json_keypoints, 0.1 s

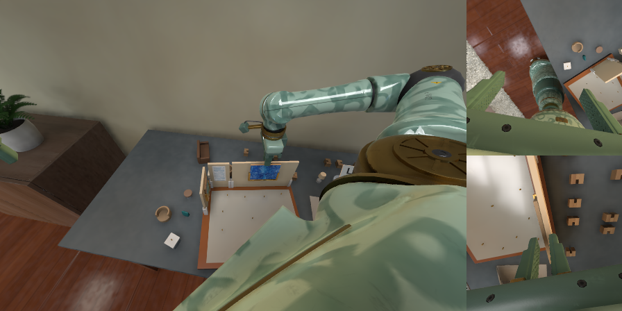R 307 -384 200, -2 -1 -100, 77 -64 -1, 16. L 435 152 471, 0 0 -100, 0 -100 0, 110. Base. Head -41 49. Camera 101 -51 649, 50 -43 -75, -65 -76 0
{"right": {"points": [309.3, -382.7, 319.8, 293.3, -373.1, 200.0, 320.8, -395.7, 199.8]}, "left": {"points": [434.5, 151.7, 590.7, 434.9, 86.7, 470.7, 434.6, 216.7, 470.7]}, "base": [0.0, 0.0, 0.000], "head": [-0.711, 0.850]}

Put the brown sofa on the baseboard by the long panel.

{"right": {"points": [322.9, -380.1, 341.0, 309.2, -367.9, 221.1, 337.0, -390.2, 220.9]}, "left": {"points": [434.6, 151.9, 590.7, 434.9, 86.9, 470.7, 434.6, 216.9, 470.7]}}
